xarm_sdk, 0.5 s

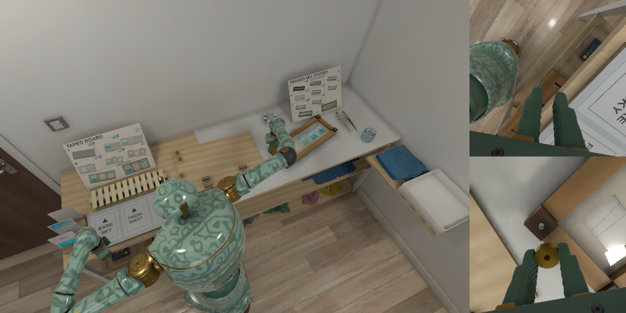R 187 -726 80, 0 -1 -100, -63 -77 1, 24. L 342 328 146, 0 0 -100, 100 2 0, 14. Base. Camera -324 152 1382, 40 -41 -82, -73 -69 -1
right.set_servo_cartesian([186.7, -726.1, 79.8, 179.6, -0.1, -39.3])
right.set_gripper_position(186)
left.set_servo_cartesian([342.5, 327.7, 146.4, 179.8, -0.2, 91.3])
left.set_gripper_position(107)
base.move(0.0, 0.0, 0.0)

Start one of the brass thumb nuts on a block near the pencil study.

right.set_servo_cartesian([199.1, -734.2, 74.9, 180.1, 0.1, -39.8])
right.set_gripper_position(1)
left.set_servo_cartesian([342.6, 327.9, 146.3, 179.8, -0.2, 91.3])
base.move(0.0, 0.1, 0.0)
